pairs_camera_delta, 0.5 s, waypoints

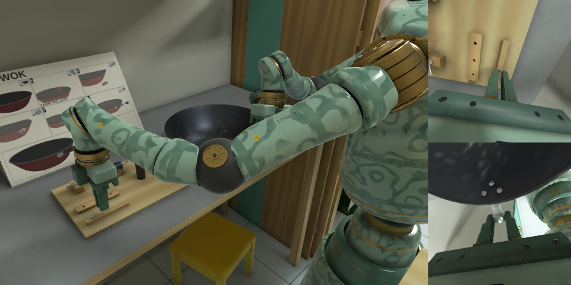R 143 22 835, -5 98 17, 77 -7 64, 22. L -256 139 730, -3 87 50, 66 39 -64, 7. Base. Camera 537, 1 -87 -50

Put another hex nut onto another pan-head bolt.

R: position x=+0 y=+0 z=+0 rotation rx=+0.0 ry=+0.0 rz=+0.0 grip=-22 | L: position x=-4 y=-37 z=-132 rotation rx=-6.3 ry=-12.7 rz=+22.5 grip=-7 | base forward=+0 left=+0 turn_left=+0.0
